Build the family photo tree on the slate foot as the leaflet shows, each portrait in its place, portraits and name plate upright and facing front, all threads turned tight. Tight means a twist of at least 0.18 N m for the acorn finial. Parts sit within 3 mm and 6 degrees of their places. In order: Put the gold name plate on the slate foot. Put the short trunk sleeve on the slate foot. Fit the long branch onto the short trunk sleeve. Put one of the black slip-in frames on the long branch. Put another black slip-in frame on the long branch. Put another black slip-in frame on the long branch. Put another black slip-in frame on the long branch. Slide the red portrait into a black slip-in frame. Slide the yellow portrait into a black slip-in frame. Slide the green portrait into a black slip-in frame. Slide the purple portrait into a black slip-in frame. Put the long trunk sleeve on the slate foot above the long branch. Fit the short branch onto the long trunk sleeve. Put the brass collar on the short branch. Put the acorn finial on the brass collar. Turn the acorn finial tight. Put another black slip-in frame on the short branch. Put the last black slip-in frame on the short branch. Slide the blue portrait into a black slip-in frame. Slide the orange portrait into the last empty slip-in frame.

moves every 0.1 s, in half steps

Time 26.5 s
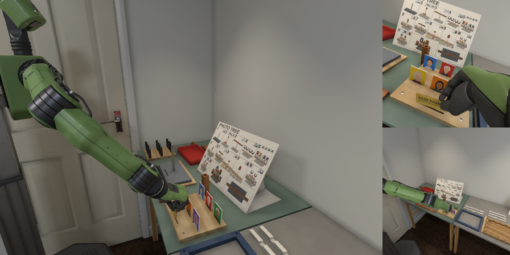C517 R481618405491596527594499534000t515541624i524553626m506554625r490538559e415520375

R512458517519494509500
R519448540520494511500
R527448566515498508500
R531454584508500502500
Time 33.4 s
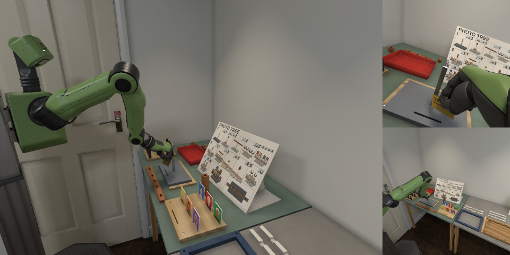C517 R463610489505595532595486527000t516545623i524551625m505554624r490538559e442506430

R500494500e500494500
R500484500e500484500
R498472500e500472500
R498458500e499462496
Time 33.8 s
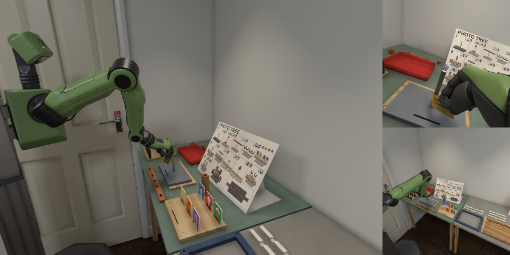C517 R463606489505595532595486527000t516545623i524551625m505554624r490538559e442503430

R500448500e498456489
R500442500e497452485
R500446500e498454489
R498452500e499454498
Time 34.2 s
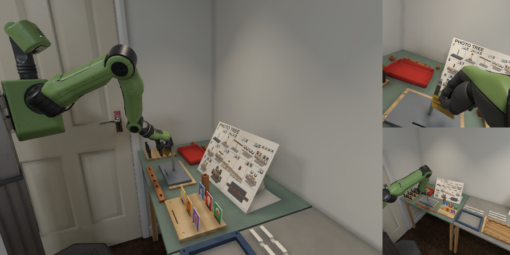C517 R463595489505594532595486527000t516545623i524551625m505554624r490538559e442493428

R500452500e500454498
R500454502e500454500
R500452500e500454500
R498452500e500456498
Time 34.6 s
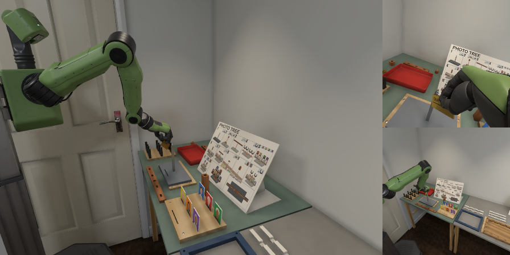C517 R463584490505594532595486527000t516545623i524551625m505554624r490538559e442483428

R500450500e499454496
R500452500e500454498
R500454500e500454502
R500458502e501456506
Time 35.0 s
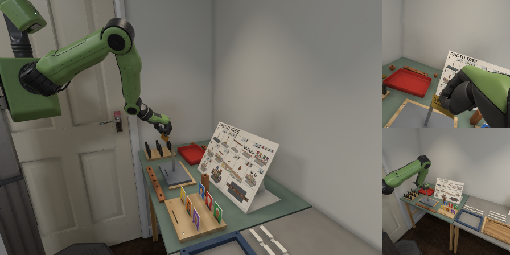C517 R463576489505594532595486527000t516545623i524551625m505554624r490538559e442473428

R500466502e503456515
R498480500e502472511
R500492500e501490504
hold
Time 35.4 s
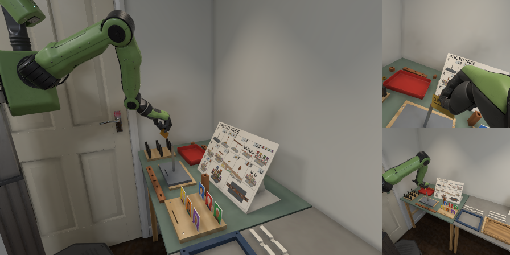C517 R463571489505595531595486527000t516545623i524551625m505554624r490538559e442467430

hold
hold
hold
R501504488496496499500
R502512474494492499500
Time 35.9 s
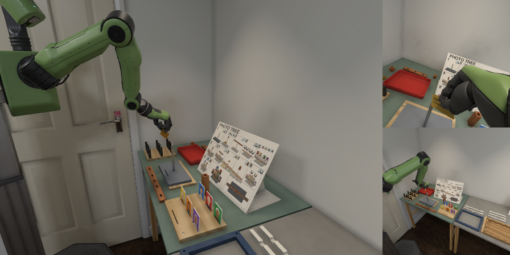C517 R463571489505595530595486528000t516545623i524551625m505554624r490538559e442467428

R504520458492488500500
R504528450490482498500
R500532451490480498500
R494534455493480496500
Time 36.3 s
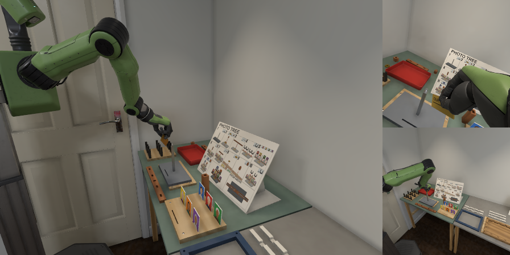C517 R464577479502597525591488540000t516545623i524551625m505554624r490538559e440478409

R488534462495478495500
R486536466495478495500
R483536469496478493500
R481538475498478491500
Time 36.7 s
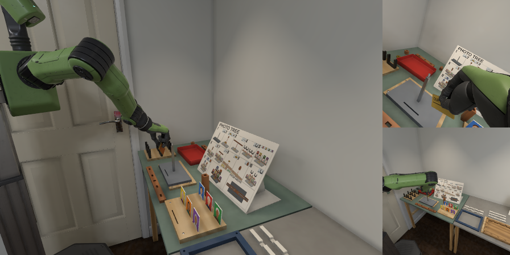C517 R461585471503598522583486554000t516545623i524551625m505554624r490538559e433494391

R478538480501478488500
R475538486503478486500
R473538492504478484500
R474536498504478484500
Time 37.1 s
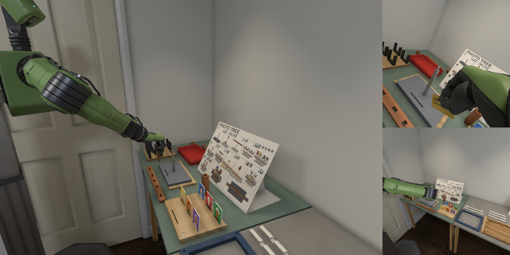C517 R457592468507597524573479565000t516545623i524551625m505554624r490538559e419514378

R472532504504480482500
R473530508504484482500
R477524509504488484500
R484516508503490486500
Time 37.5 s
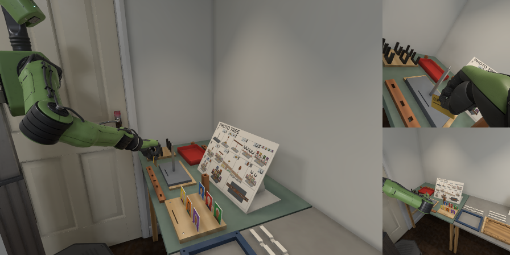C517 R451599469517594528559467574000t516545623i524551625m505554624r490538559e406531375

R490508506
R498504501500498498500
R500500500
hold
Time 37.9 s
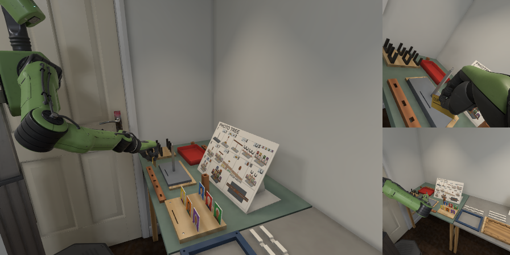C517 R451601470519594530556465575000t516545623i524551625m505554624r490538559e403534375

hold
hold
B500500504
B500500516
B500500534
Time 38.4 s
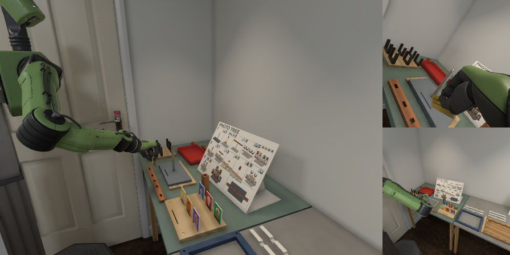C517 R450600472519594530555465576000t516545623i524551625m505554624r490538559e405534376

B500500550
R499498504 B500500562
B500500567
B500500568
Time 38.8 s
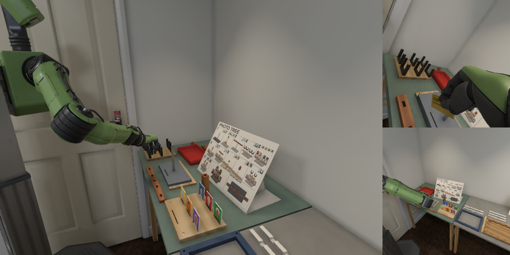C517 R447600490514594532543465583000t516545623i524551625m505554624r490538559e418534391

B500500562
B500500552
B500500537
B500500520
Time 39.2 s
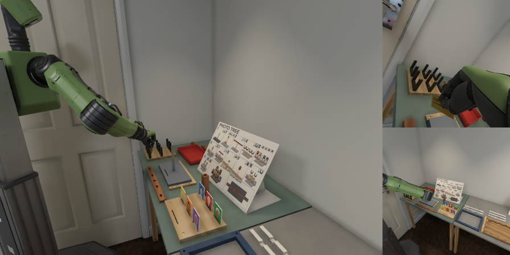C517 R439600513508594534528465590000t516545623i524551625m505554624r490538559e427534407

R501500498
hold
hold
hold
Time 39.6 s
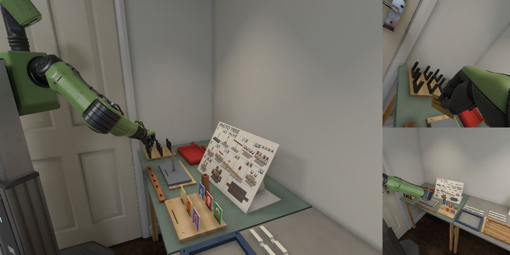C517 R439600514508594534527465590000t516545623i524551625m505554624r490538559e428534408

R499500502
hold
hold
R513510492497502501500
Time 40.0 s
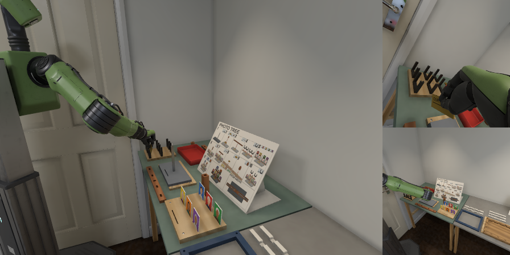C517 R439600514508594534527465590000t516545623i524551625m505554624r490538559e427534408

R527522482496502502500
R541532472495504504500
R551536464493506503500
R555536457493506503500
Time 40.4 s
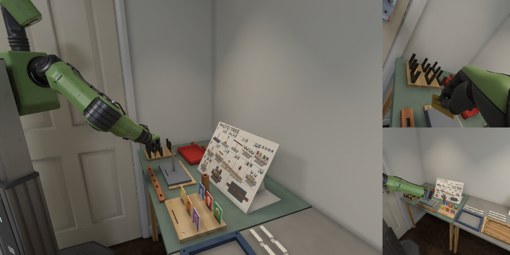C517 R447607508507595531530469590000t516545623i524551625m505554624r490538559e429532408

R554534455493506503500
R548528460493506503500
R539520466494504501500
R528512476496504499500
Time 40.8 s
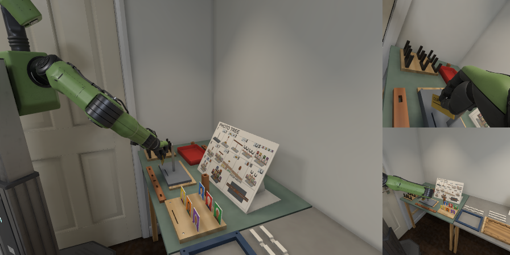C517 R457613499506596526534473590000t516545623i524551625m505554624r490538559e430529408

R519508482497502501500
R509504489
hold
hold
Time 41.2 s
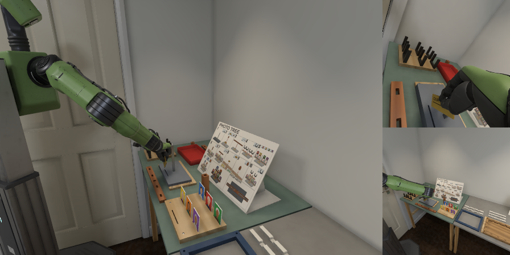C517 R460614496506597525535475590000t516545623i524551625m505554624r490538559e431528408

hold
hold
hold
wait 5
R499510497506502502500
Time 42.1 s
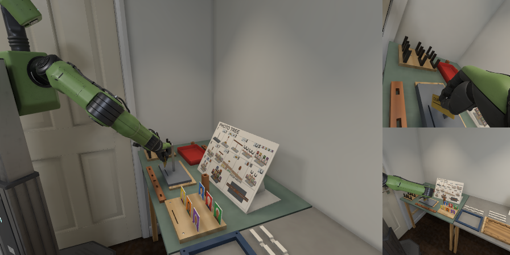C517 R460614497506597525535475590000t516545623i524551625m505554624r490538559e431528408

R500518493509502504500
R501518491509502504500
R502512494509500504500
R502510497511500502500
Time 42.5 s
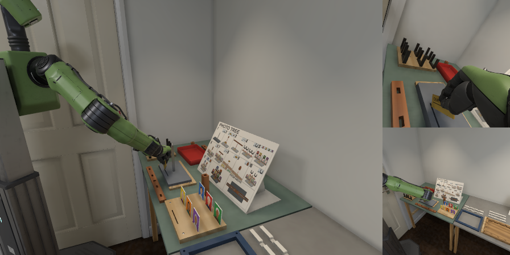C517 R460617495504595531536470588000t516545623i524551625m505554624r490538559e427534407

R504508498509500501500
R502508497508500503500
R501508496508500503500
hold
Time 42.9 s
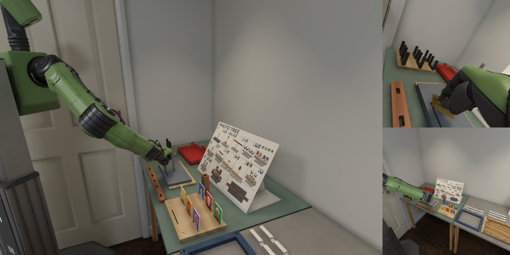C517 R460619495502593538537465586000t516545623i524551625m505554624r490538559e424538407

R498502499
hold
hold
R500500500
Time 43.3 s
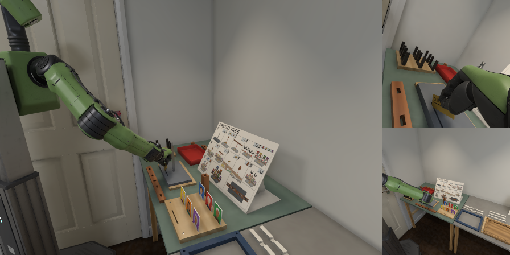C517 R460620495501592538537464586000t516545623i524551625m505554624r490538559e424538407

hold
hold
hold
R501506498504500498500
R502512497508502498500
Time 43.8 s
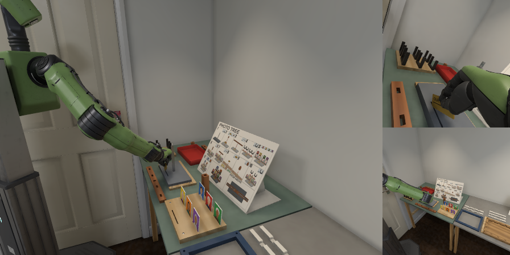C517 R461620494502592539537463585000t516545623i524551625m505554624r490538559e423539407

R504514493509502501500
R504512491506500502500
R502510489506500502500
R503510492509500501500
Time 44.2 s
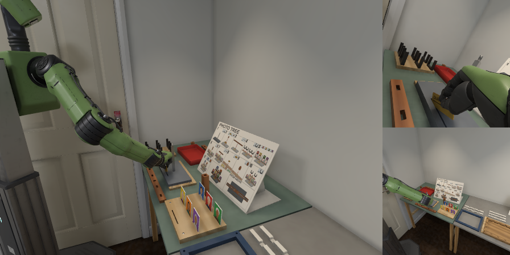C517 R461623493501590544538459583000t516545623i524551625m505554624r490538559e420543407

R501512496509502501500
R498512499507502500500
R499510502507502500500
R499506502507500500500
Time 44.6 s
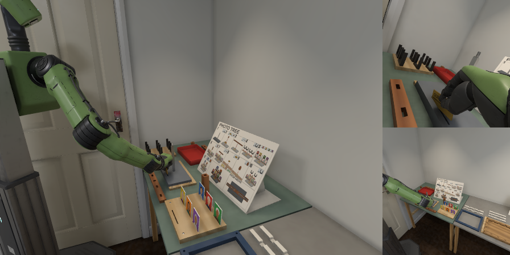C517 R461625492502587549539454580000t516545623i524551625m505554624r490538559e417548408

R499504502504500501500
hold
hold
hold
hold
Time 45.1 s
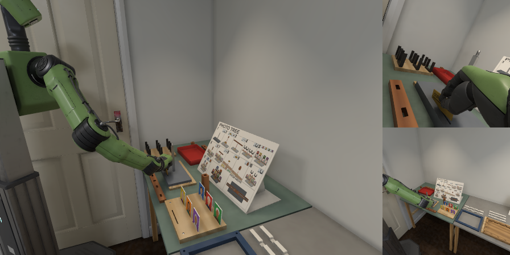C517 R461625493502586551539452579000t516545623i524551625m505554624r490538559e416549409

R500502500501500498500
R501506498
R501508498502502497500
R501510498
